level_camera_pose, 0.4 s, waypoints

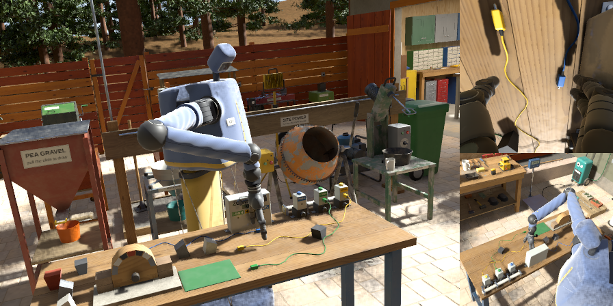R 63 796 1666, 6 100 1, -15 0 99, 143, tips 0 -84 177, 15 81 178, -15 81 178. Base. Camera 852, -2 25 97, 100 9 0
R516699666506600501485500599143t500500500i500500500m500500500 B500500500

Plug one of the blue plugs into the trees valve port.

R515701666506600501485500599142t500501500i500501500
